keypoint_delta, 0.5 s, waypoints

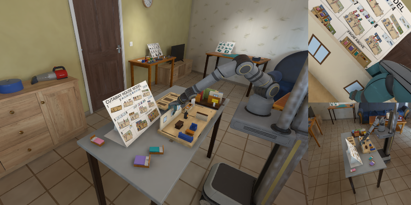R 140 569 944, -3 100 2, -82 -3 57, 3, tips 12 32 105, 20 47 106, 5 47 106. Base. Camera 637, 1 46 89, 100 -2 0

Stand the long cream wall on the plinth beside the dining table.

R502508502494501499501501494t502513495i498493497m500493497 B500500500
